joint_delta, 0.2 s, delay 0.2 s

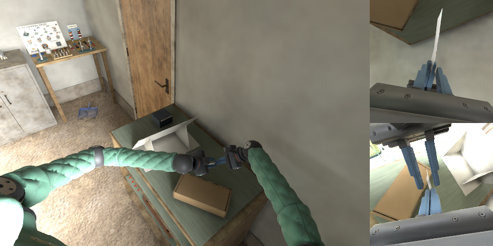R joints 91 28 -106 77 137 -64 57, 862 4 260, -30 59 -75, 48 77 42, 1. L joints 46 30 -56 114 12 -72 21, 835 13 276, 82 -23 -52, 48 77 42, 22. Torso joints 902. Base. Camera 257 -316 1135, 54 50 -68, 71 -71 4

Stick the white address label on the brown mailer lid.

R499500500499501499500499 L497507503524502484503500 B500500500
